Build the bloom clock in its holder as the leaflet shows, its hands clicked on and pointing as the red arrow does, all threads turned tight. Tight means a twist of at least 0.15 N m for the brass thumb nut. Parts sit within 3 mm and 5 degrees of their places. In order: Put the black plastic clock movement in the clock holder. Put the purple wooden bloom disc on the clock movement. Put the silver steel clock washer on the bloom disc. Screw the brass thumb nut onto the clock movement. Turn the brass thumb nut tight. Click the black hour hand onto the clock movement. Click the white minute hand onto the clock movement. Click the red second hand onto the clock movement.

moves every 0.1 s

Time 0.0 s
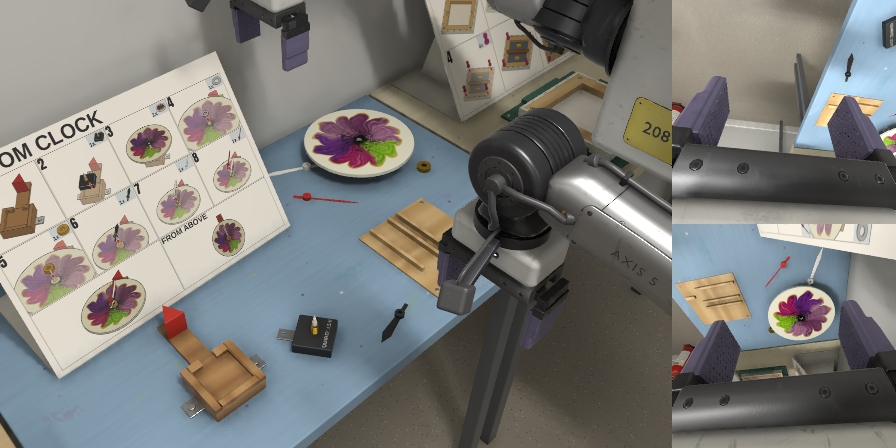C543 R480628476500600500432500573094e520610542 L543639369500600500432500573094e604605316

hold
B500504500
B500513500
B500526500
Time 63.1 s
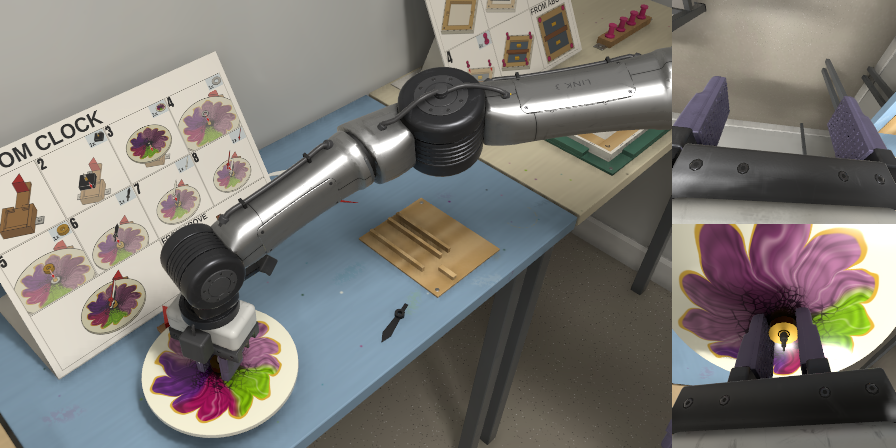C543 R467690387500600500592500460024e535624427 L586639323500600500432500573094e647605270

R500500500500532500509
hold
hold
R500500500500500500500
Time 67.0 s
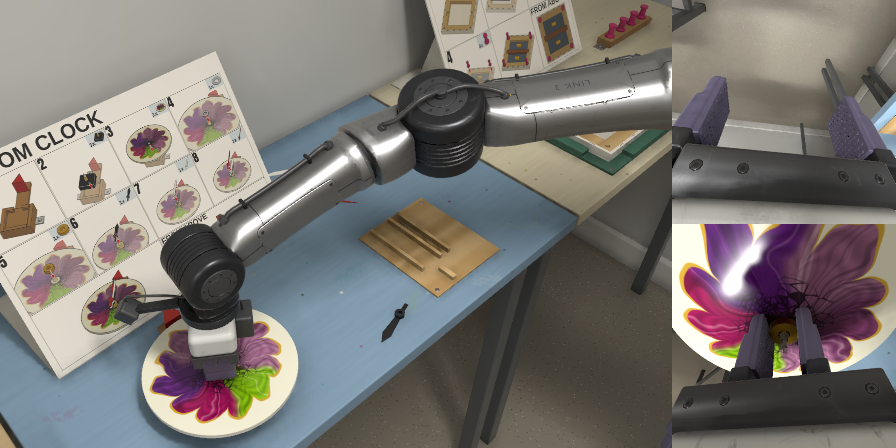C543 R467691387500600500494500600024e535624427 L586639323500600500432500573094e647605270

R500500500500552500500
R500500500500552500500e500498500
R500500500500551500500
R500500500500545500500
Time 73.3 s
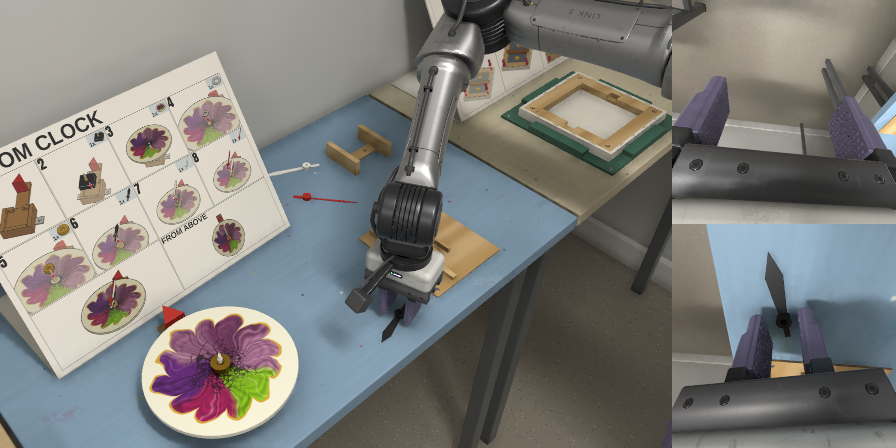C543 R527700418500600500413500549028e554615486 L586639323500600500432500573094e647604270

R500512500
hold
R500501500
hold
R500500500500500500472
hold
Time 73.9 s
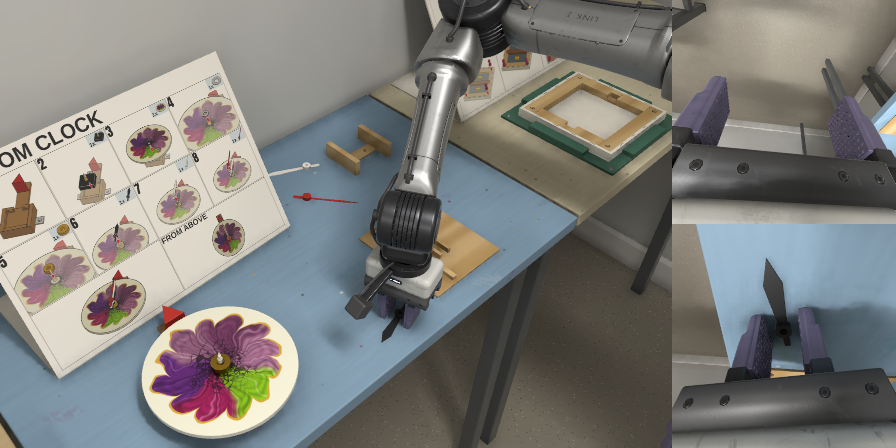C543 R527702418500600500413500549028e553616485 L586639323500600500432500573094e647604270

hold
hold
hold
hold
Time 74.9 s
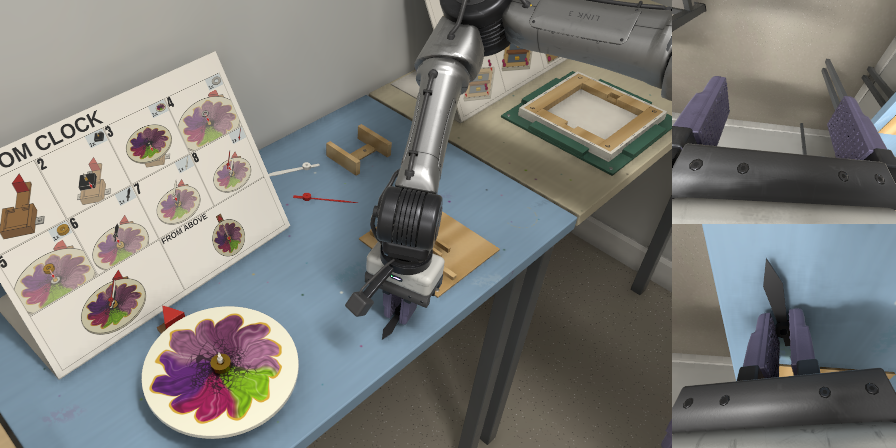C543 R527699418500600500413500550014e554616485 L586639323500600500432500573094e647605270

R493467497500507500500
R486463493501516500500
R475468487500526500500
R465478482500533500500
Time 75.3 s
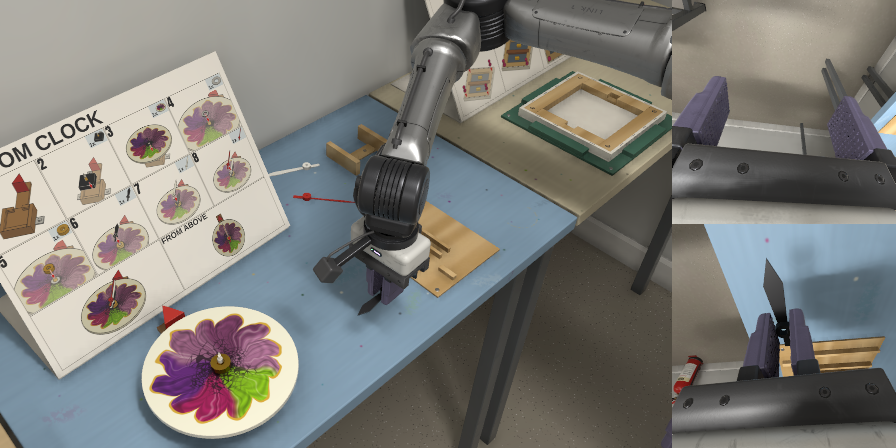C543 R519685414500600500432500573014e553614485 L586639323500600500432500573094e647605270

R460486480500535500500
R458491479500536500500
R457494479500536501500e481501469
R457494479500536501500
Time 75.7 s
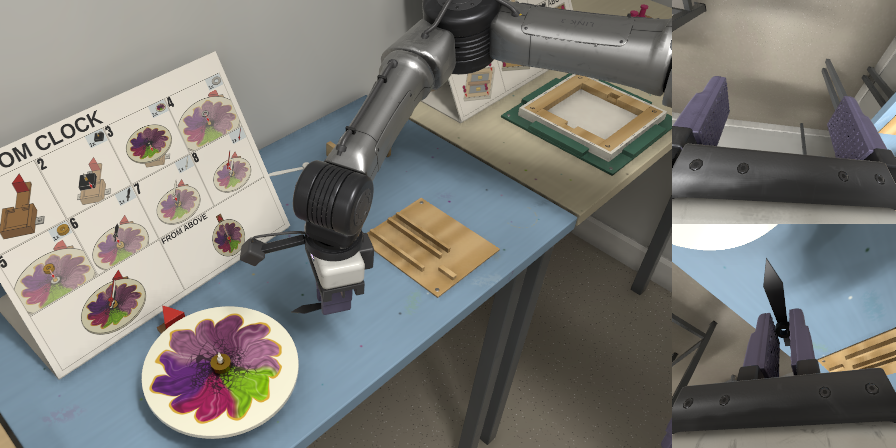C543 R500681404500600500480500598014e545615473 L586639323500600500432500573094e647605270

R457493479500536501500
R458495479500536500500
R457495479500536501500
R458496479500536501500
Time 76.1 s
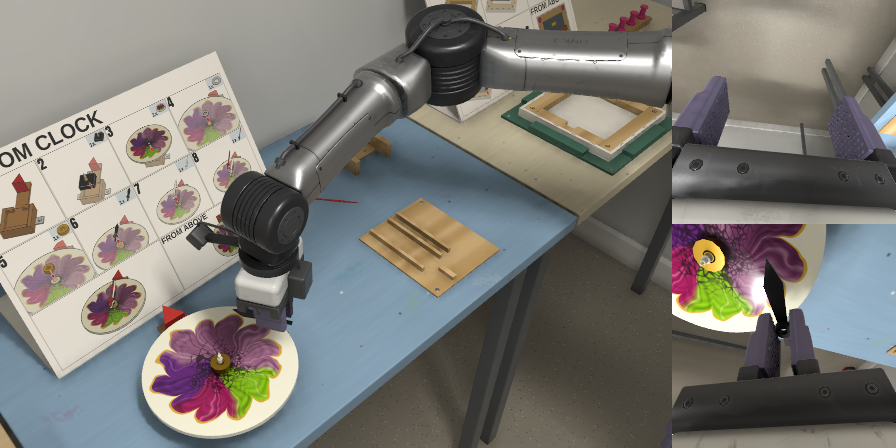C543 R482678395500600500534500594014e538617456 L586639323500600500432500573094e647605270

R459497479500534501500
R462500481501532501500
R472504486501525501500
R482507492500517501500
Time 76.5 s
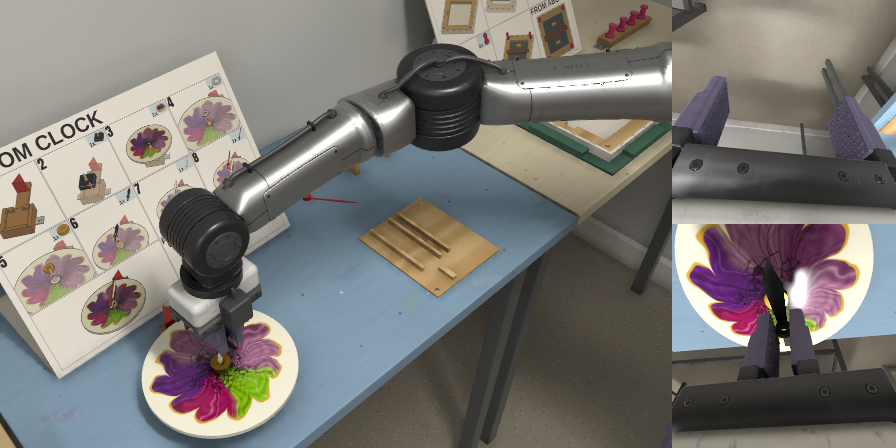C543 R468678387501600500570500571014e535620435 L586639323500600500432500573094e647605270

R492506497500509501500
hold
hold
hold
hold
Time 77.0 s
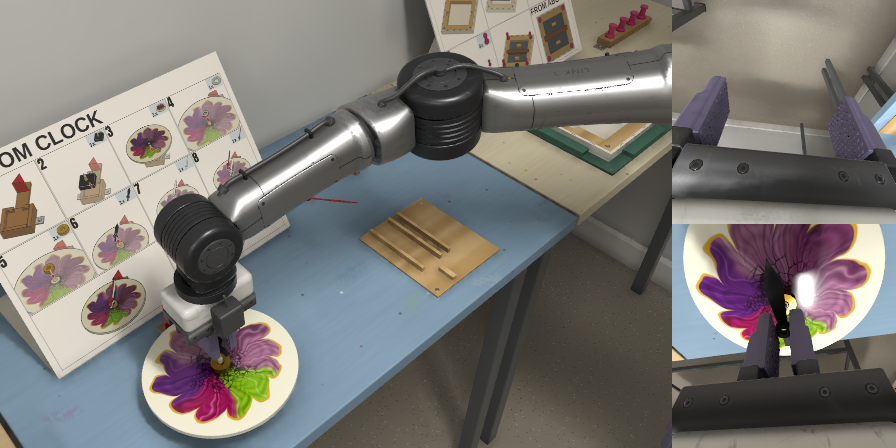C543 R467679387500600500574500567014e534621431 L586639323500600500432500573094e647605270

R500506500
R500512500
R501513499
R501511499
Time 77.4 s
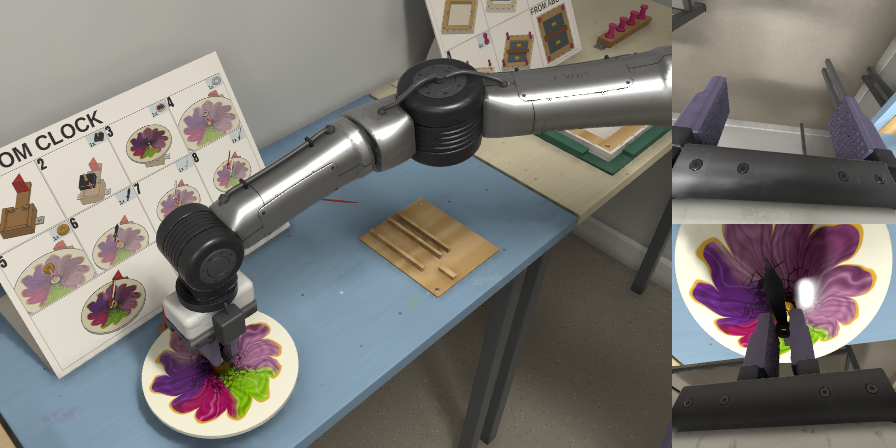C543 R467683387500600500574500568014e535623430 L586639323500600500432500573094e647605270

R500508500e500500498
R500506500
R500504500
R500503500
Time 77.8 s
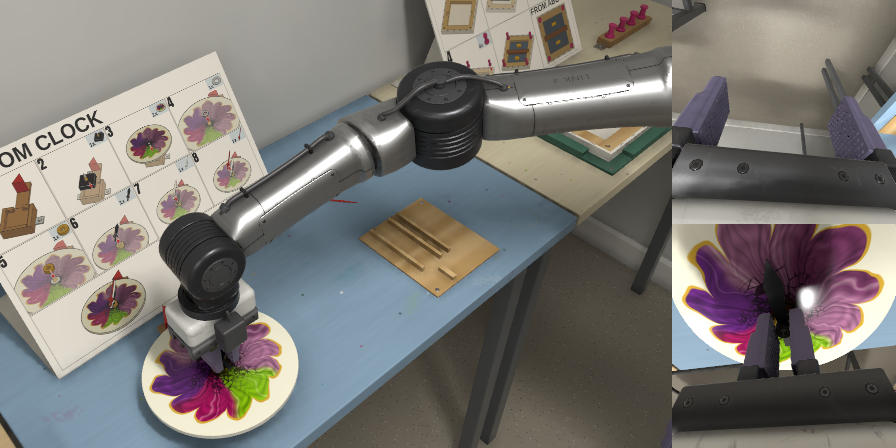C543 R467686387500600500574500568014e535623430 L586639323500600500432500573094e647605270

R500502499
hold
R501500500
R501500501
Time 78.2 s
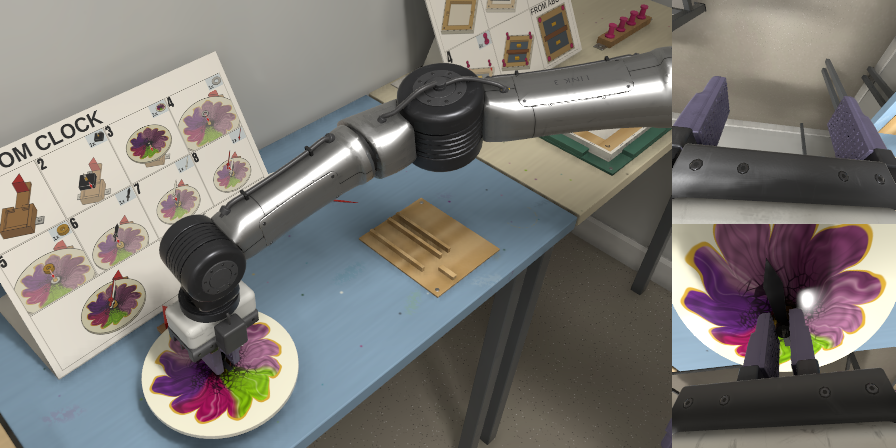C543 R467687387500600500574500568014e535623430 L586639323500600500432500573094e647605270

R499500502
R498501501
R499501499
hold
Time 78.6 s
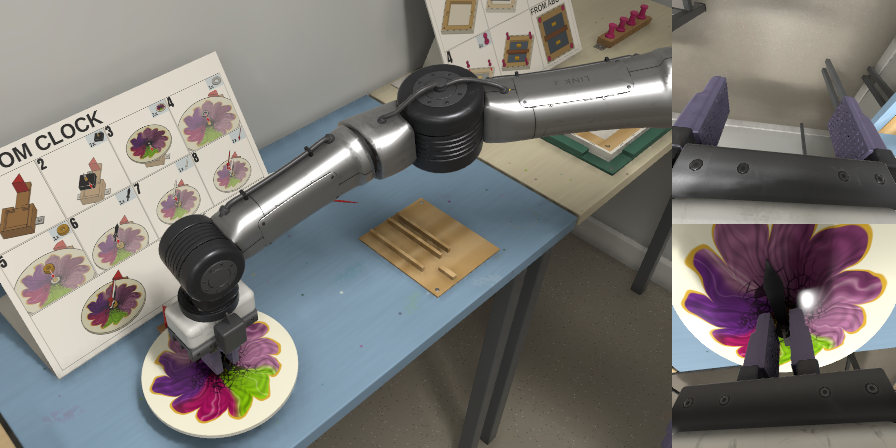C543 R467687387500600500574500568014e535624429 L586639323500600500432500573094e647605270

R500500499
R501500499
R501501500
R500501501
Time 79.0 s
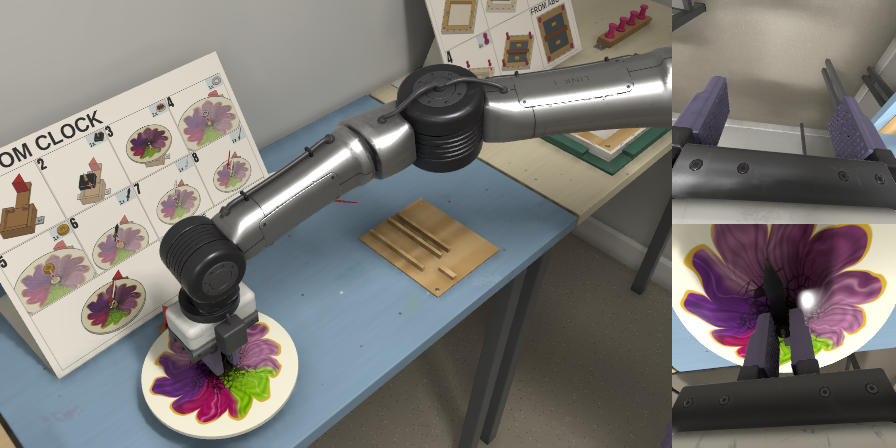C543 R467687387500600500574500568014e535624429 L586639323500600500432500573094e647605270

hold
hold
R500503500
R500506500
R500507500
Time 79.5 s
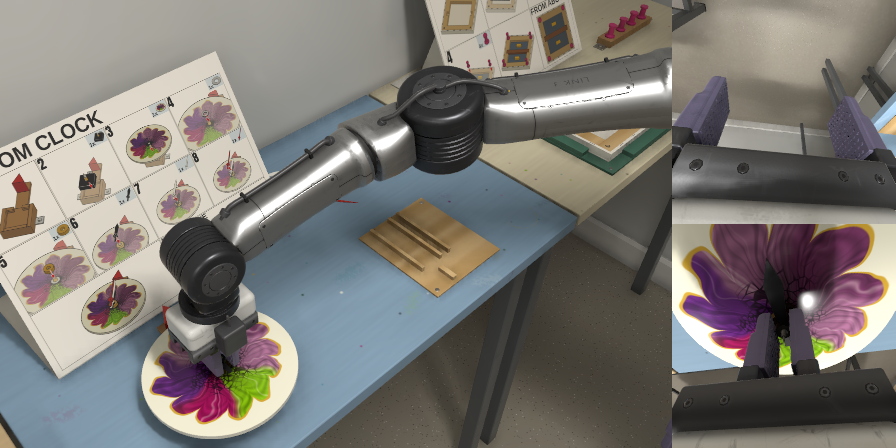C543 R467688387500600500574500568014e535624429 L586639323500600500432500573094e647605270

R500509501
hold
R501509501501500501500
hold
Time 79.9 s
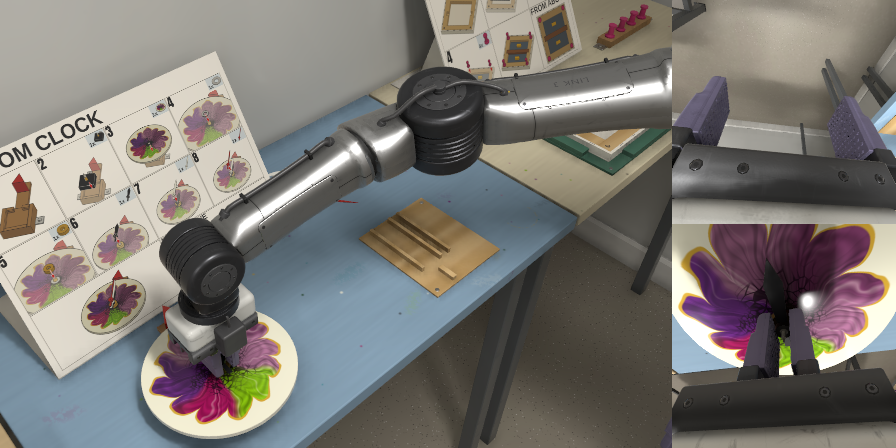C543 R467688387500600500574500568014e535624429 L586639323500600500432500573094e647605270

hold
R501505501
R501502501500500500513
R500501501
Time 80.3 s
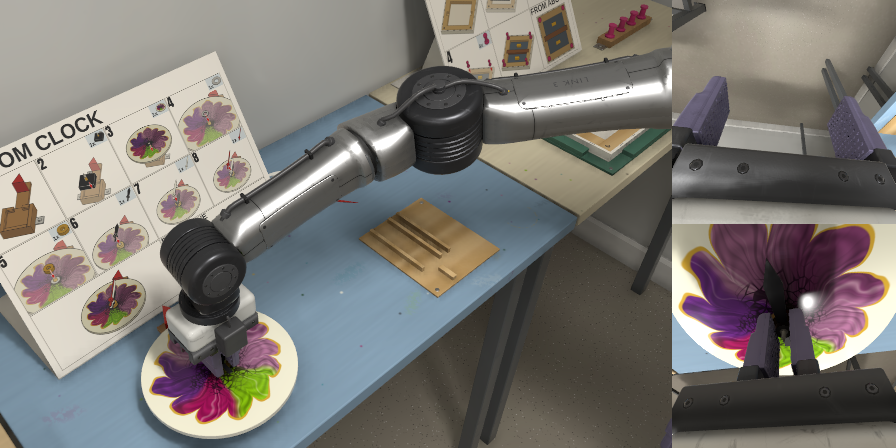C543 R467688387500600500574500568014e535624429 L586639323500600500432500573094e647605270

hold
R500500500
hold
R500500500
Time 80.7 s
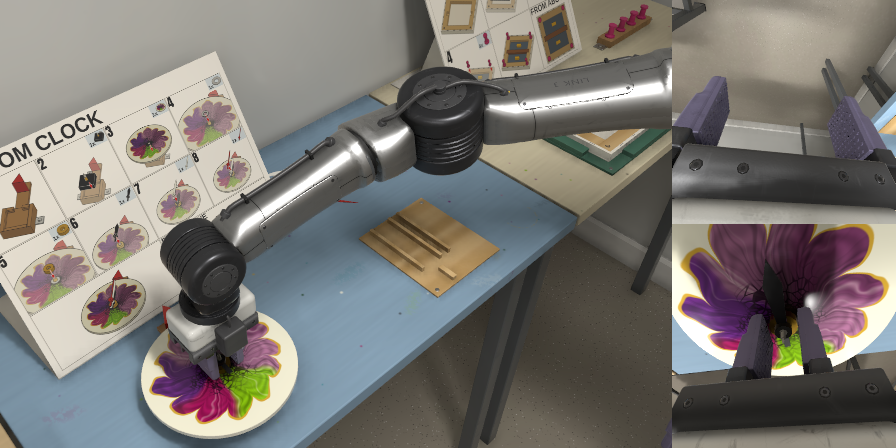C543 R467688387500600500574500568027e535624429 L586639323500600500432500573094e647605270

hold
hold
R500488500
R501477504500499500500
R505473520500496500500
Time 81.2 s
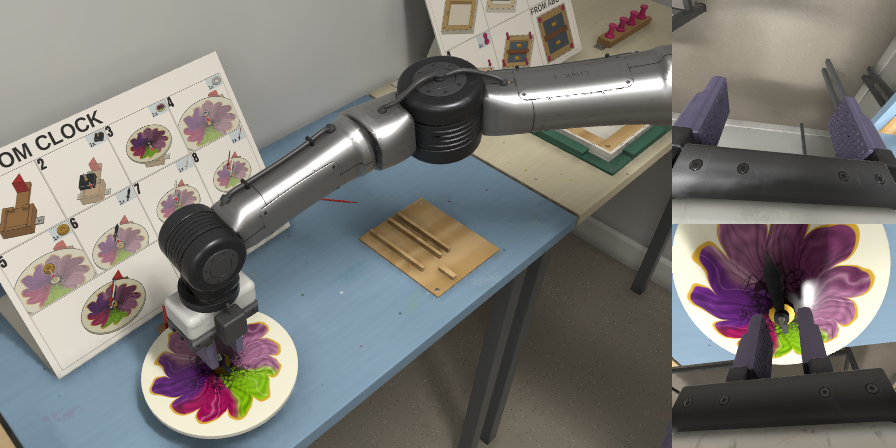C543 R467682388499600500573500569027e535622431 L586639323500600500432500573094e647605270

R510477537500493500500
R514488549500490500500
R516498553500486499500e512492553
R516504553500484499500e515493550
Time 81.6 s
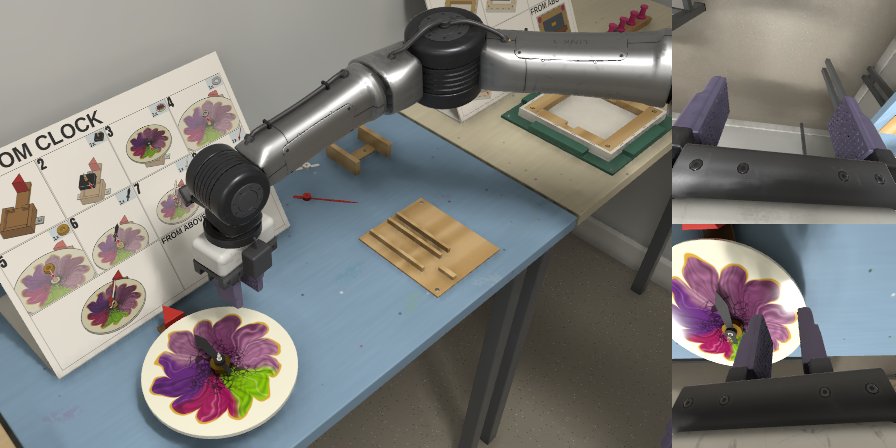C543 R473677410499600500560500580027e538617454 L586639323500600500432500573094e647604270

R515505553500484499500e518495547
R516504554500485499500e519496544
R516503554500485500500
R515504553500484500500
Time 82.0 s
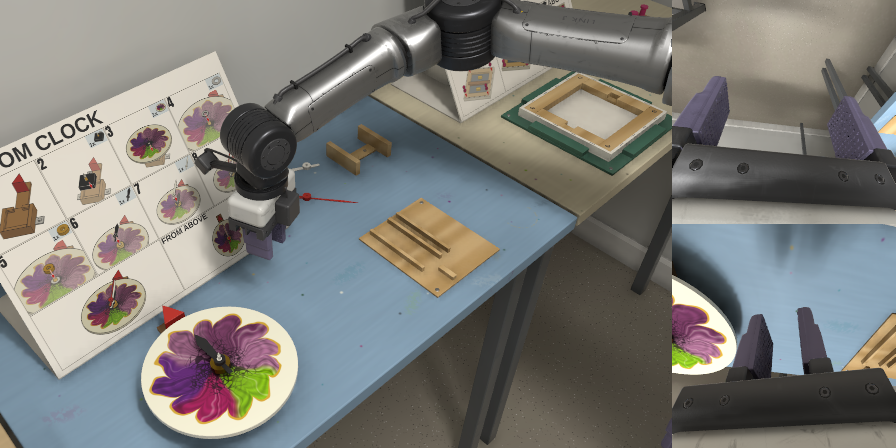C543 R480679433499600500539500592027e546615474 L586639323500600500432500573094e647604270

R515505553500484499500
R515504553500485499500
R514504553500485500500
R514504554500484500500
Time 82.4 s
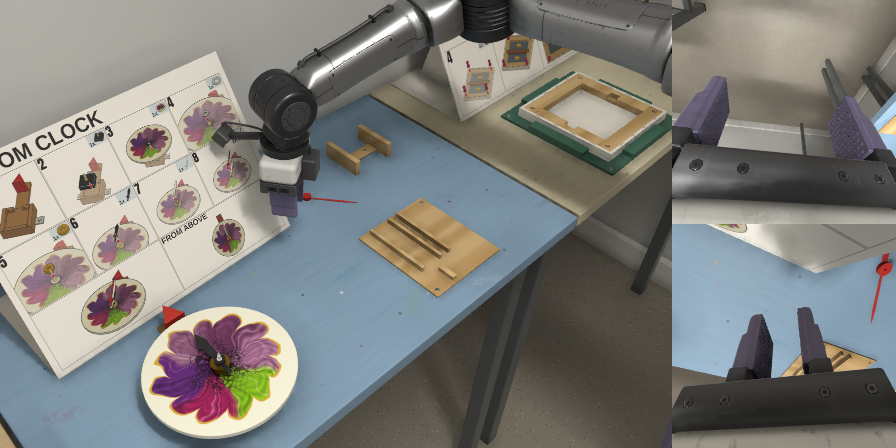C543 R486681456500600500516500599027e556612488 L586639323500600500432500573094e647604270

R513504554500485500500
R510504554500485500500
R507503554501484500500
R505503555501484500500
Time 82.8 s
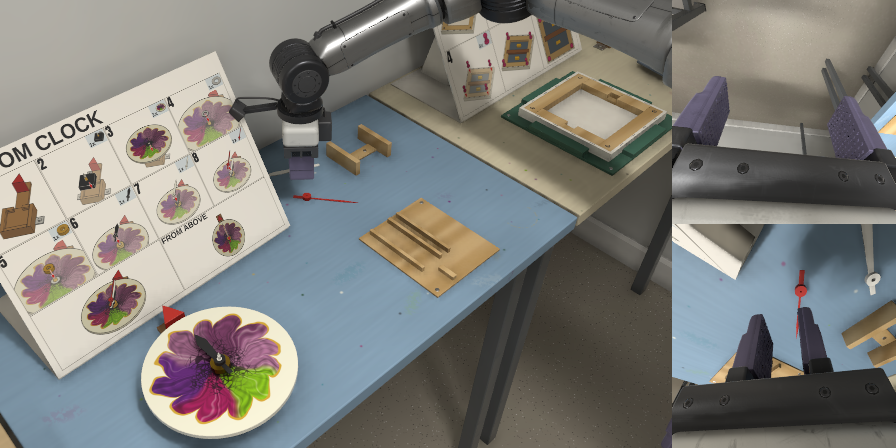C543 R490683480500600500492500600027e564609497 L586639323500600500432500573094e647604270

R503505554500485500500e508500508
R502510551500486500500e503503503
R501514545500486500500e498504498
R500517530500489500500e494504494
